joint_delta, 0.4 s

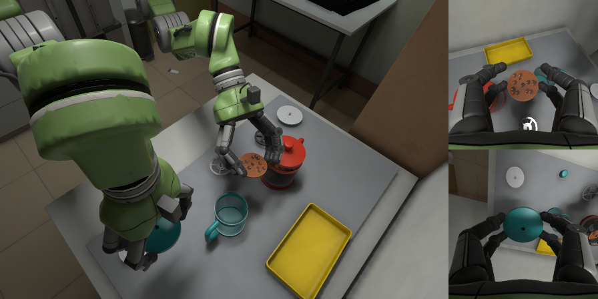R joints 3 58 44 15 70 -159 -38, 671 -232 215, 0 0 -100, -26 97 0, 55, tips 19 -35 146, 18 35 147, -18 35 146, -18 -36 147. L joints -19 0 73 50 26 -86 114, 686 -15 176, 73 -27 -63, -34 -94 0, 56, tips 18 36 147, 18 -35 146, -18 -36 147, -18 36 147. Torso joints 692. Base. Camera 825 -265 600, -39 44 -81, 71 70 4

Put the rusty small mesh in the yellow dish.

R500499503498501499501485t500507499i498488498m498488498r498513498 L506696349371425636478499t500500500i500500500m500502500r500498500 B500500500
